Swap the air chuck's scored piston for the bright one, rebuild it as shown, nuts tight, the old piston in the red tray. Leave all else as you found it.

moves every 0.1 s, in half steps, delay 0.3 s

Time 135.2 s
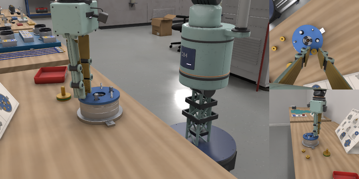C522 R461569431500600500468500405032e519421512

R500500500500578500500
R500500500500578500500
R500500500500580500500
R500500500500580500500
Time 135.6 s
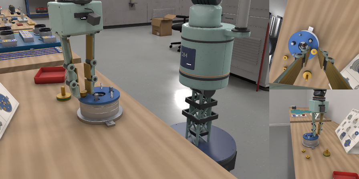C522 R461568431500600500418500442032e519421512

R500500500500580500500
R500500500500580500500
R500500500500580500500
R500500500500580500500
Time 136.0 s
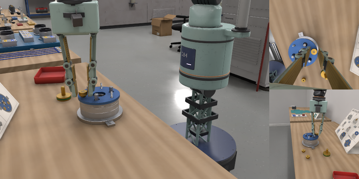C522 R461569431500600500400500500032e519421512

R502500501500580500500
R500500500500580500500
R500500500500580500500
R500500500500580500500
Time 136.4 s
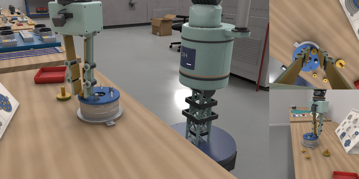C522 R461569431500600500419500558032e519421512

R500500500500580500500
R500500500500578500500
R500500500500578500500
R500500500500580500500
